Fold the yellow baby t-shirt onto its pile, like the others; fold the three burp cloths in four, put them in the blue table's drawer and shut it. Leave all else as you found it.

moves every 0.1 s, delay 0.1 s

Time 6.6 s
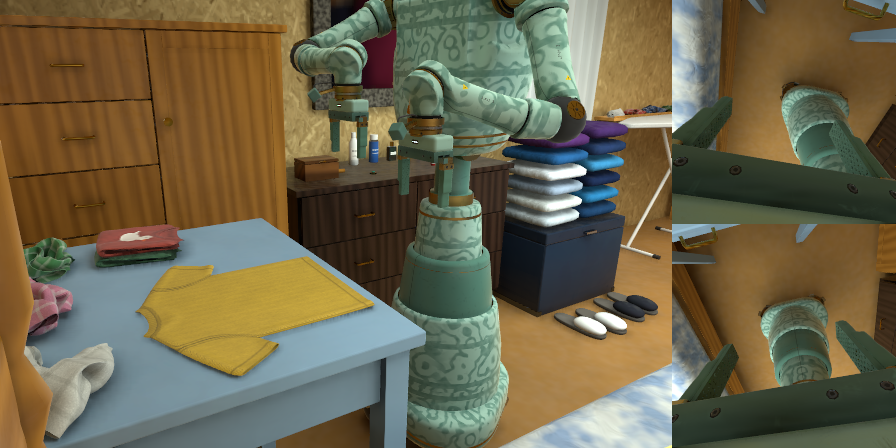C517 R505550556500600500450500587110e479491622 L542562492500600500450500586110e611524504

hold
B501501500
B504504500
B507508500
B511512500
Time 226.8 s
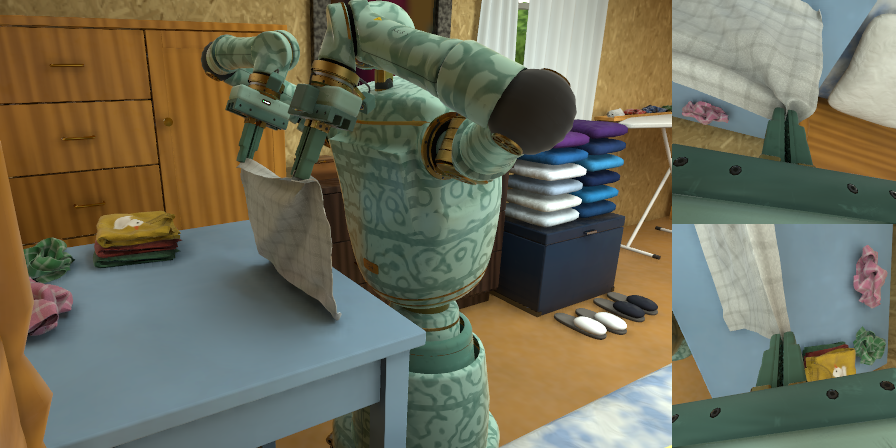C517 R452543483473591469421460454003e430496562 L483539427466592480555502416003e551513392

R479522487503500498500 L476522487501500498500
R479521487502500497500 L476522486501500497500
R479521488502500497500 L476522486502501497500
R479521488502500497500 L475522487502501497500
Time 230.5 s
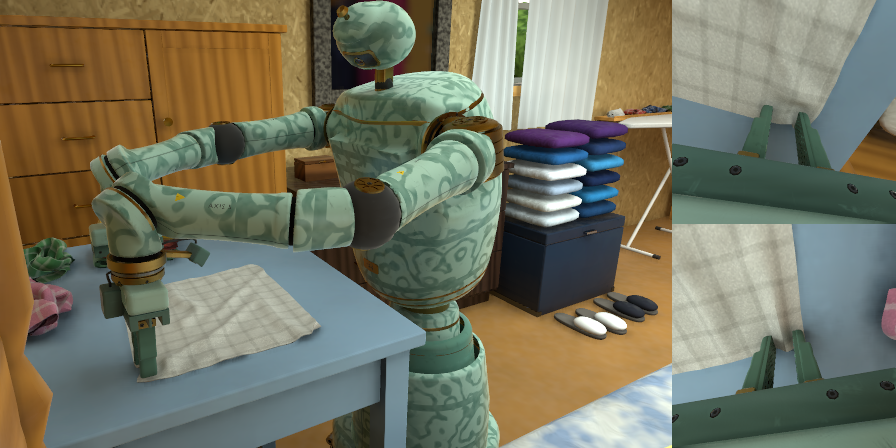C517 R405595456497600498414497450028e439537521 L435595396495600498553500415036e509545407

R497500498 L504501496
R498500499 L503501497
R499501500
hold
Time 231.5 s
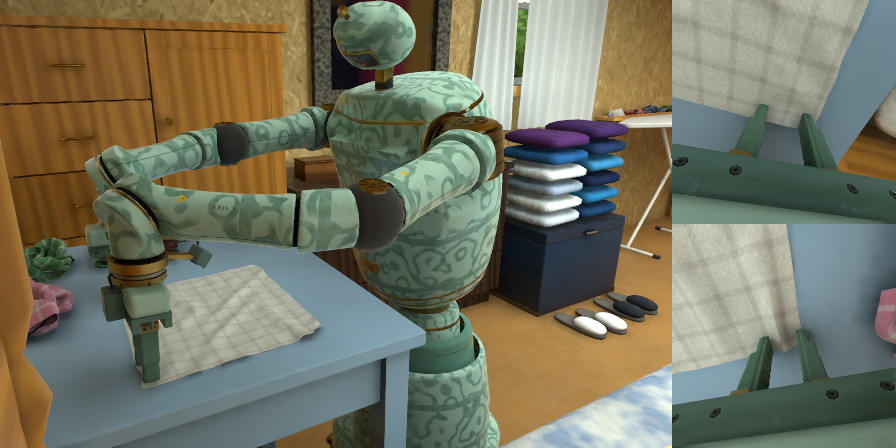C517 R404593455498600498413497450033e439536521 L436593394496600498555500416036e510543406

R506483503 L507482503500487500500
R507488504 L509486503500484500500
R508491504501500500503 L510489504501482500500
R510492505 L512491505501481500500
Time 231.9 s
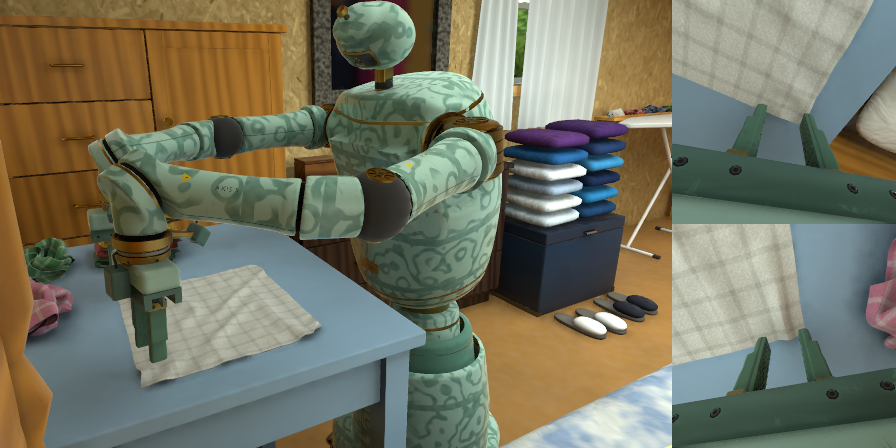C517 R407587456497600498413496450036e436533524 L439587395496600497570501429039e513540404

R511493506 L513492505501481500500
R512494506 L514494507501481500500
R513495506500500499503 L515495508501481500500
R514496506 L515496507501481500500
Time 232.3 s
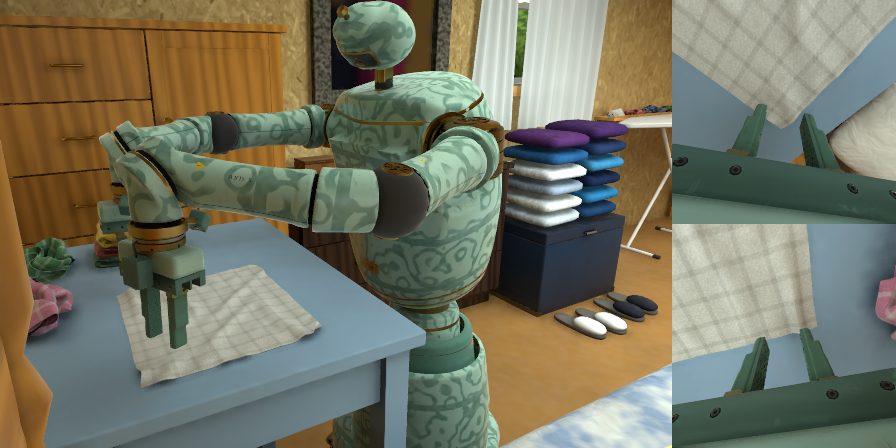C517 R411585458497600498413497450039e433531529 L444584398497600497587502450039e518538400

R513497506 L515496507501482500500
R512498506 L514497507501482500500
R512499506 L514498506502481500500
R513499506501500499500 L513499506502481499500
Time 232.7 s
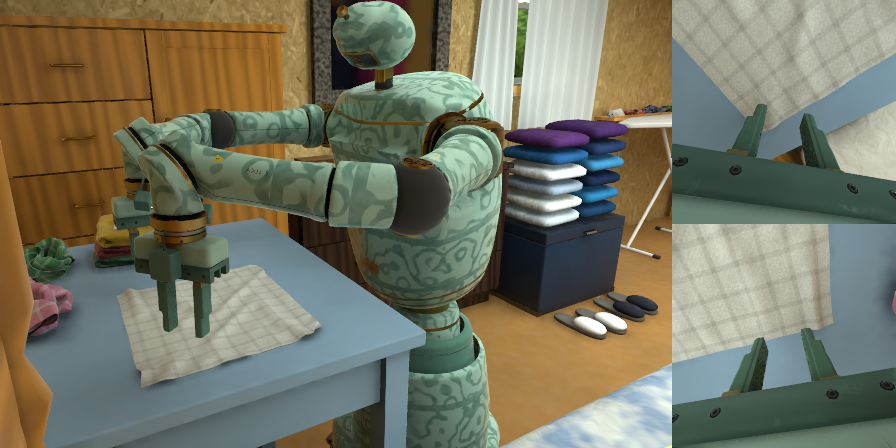C517 R416584461498600498413497450039e430531533 L450583401497600497597503475039e524536397

R512499507 L513500506501482499500
R511499507 L513500507501482499500
R511500507 L512499506501481500500
R512500506500500499500 L512499506501481499500
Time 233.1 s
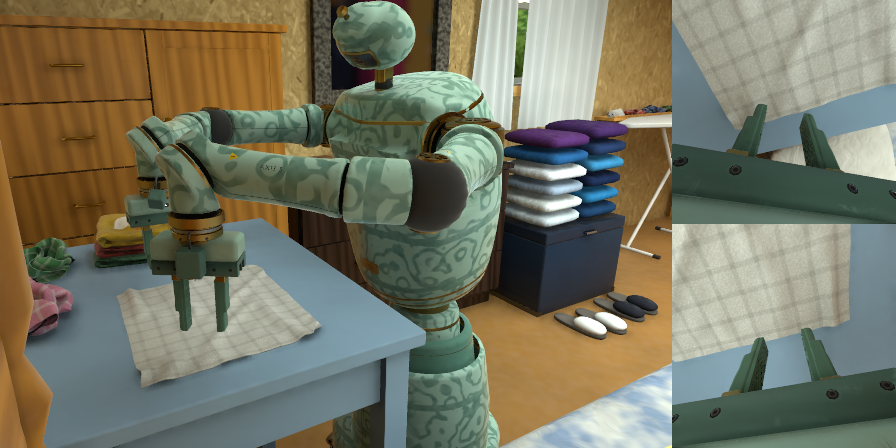C517 R421584463498600499413498450039e429530535 L454583403498600498600502499039e527534395

R512500506 L513500506501481499500
R512499506 L513501507500482499500
R512499507 L512500506500482500500
R511499506501500499500 L511500506501483499500
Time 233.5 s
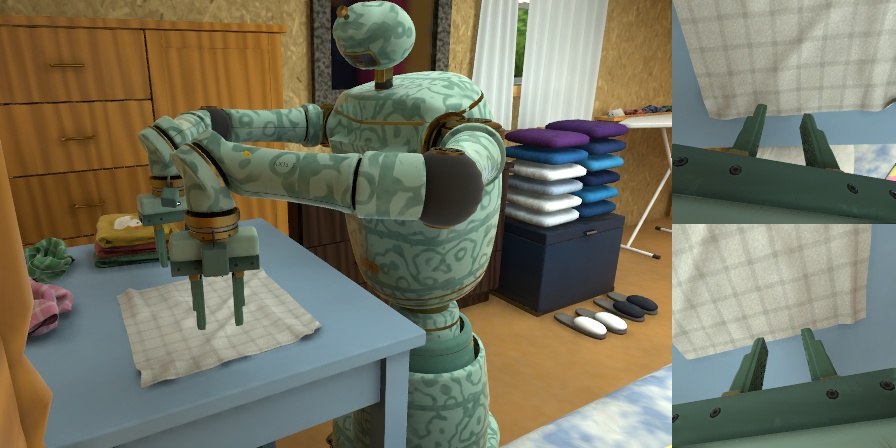C517 R425584465499600499413499450039e428530538 L459583405499600499597501526039e531532394

R509499505 L510501505501485499500
R507499504 L508501504501488499500
R506500503 L506500504500491500500
hold
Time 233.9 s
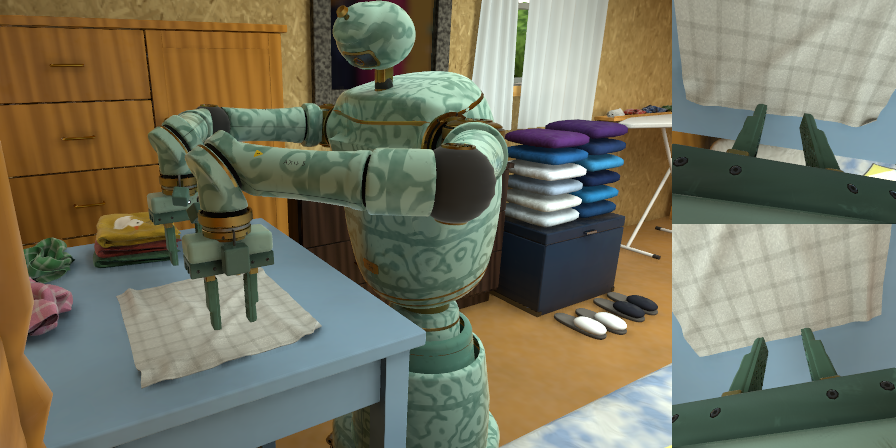C517 R429584468500600500413500450039e427529540 L463583408500600500588500548039e534531393

L502500501500499500500
R500499501
hold
R501500501 L500501500
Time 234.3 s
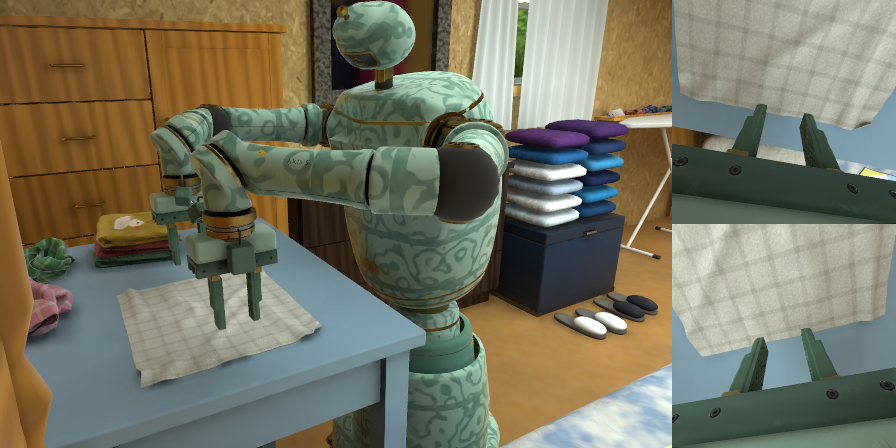C517 R430584468500600500413500450039e427529540 L464584408500600499586500550039e534531393

R501506500 L500506500
R500512500 L500512500
R500515500 L501515500
R501515500 L501516500
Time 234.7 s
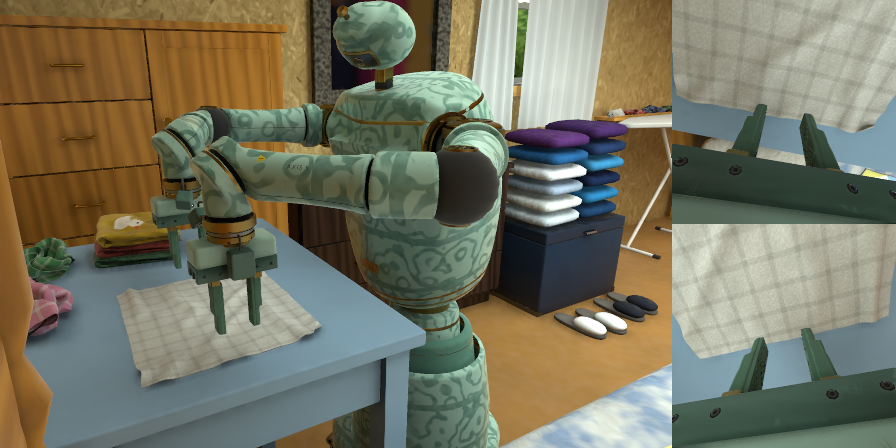C517 R430587468500600500413500450039e427531540 L464587408500600500587500550039e534533393

R501515500500499500500 L501516500501500500500
R500514500 L500514500
R500509500 L500509500
hold
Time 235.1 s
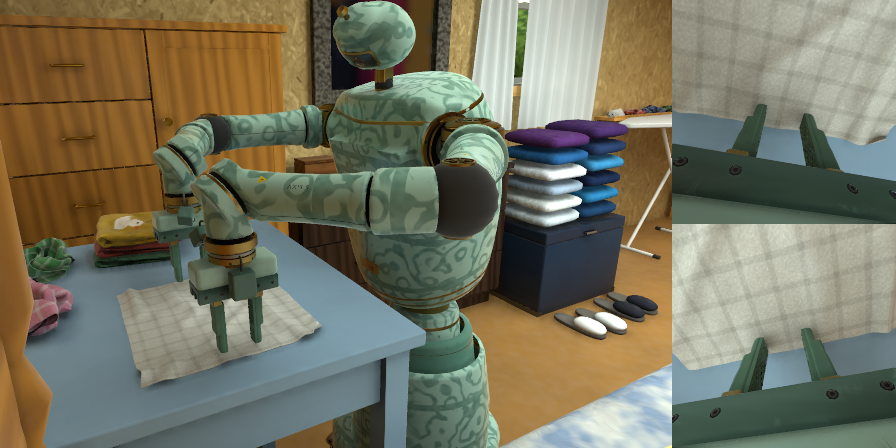C517 R430593468500600500414500450039e427535539 L464594408501600501587499550039e534536393

hold
hold
hold
R500501501 L501500501
R500503501500500501500 L501501501499500501500
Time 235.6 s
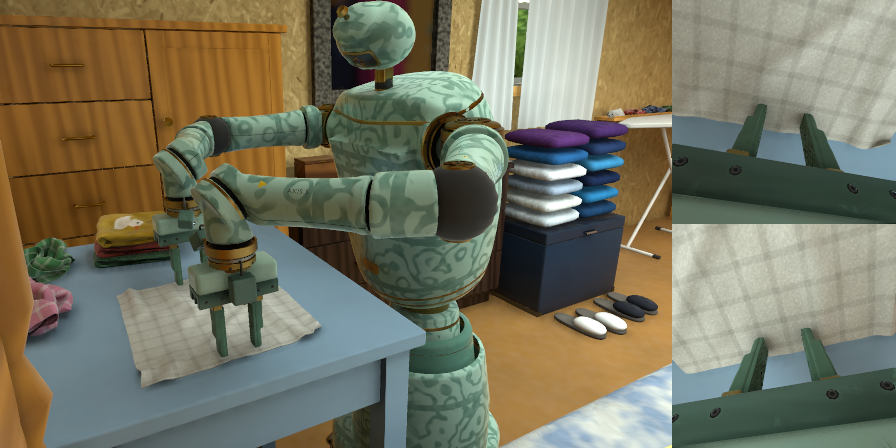C517 R430594468500600500414500450039e427535540 L464594408500600501587499550039e534536393

R500503501 L501503500
R500503500 L500503500
R500503500 L500503500
R500503500 L500504500
